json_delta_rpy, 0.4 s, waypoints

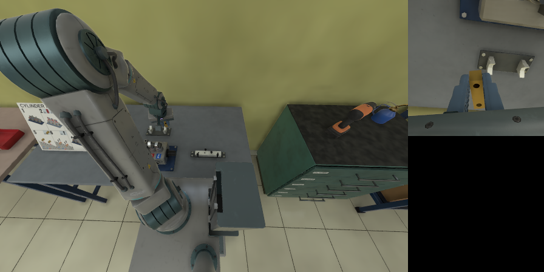R 149 -410 195, 6 -26 -96, 98 22 0, 17. Base. Head -89 54. Camera -74 77 766, 1 -58 -81, -100 -2 0

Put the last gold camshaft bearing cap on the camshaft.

{"arm": {"position": {"x": 85.1, "y": 113.9, "z": 35.6}, "rotation": {"roll": 0.6, "pitch": 0.2, "yaw": -9.5}, "grip": 0.00}, "base": {"forward": -0.1, "left": 0.0, "turn_left": 0.0}, "head": {"pan": 0.1, "tilt": 0.0}}
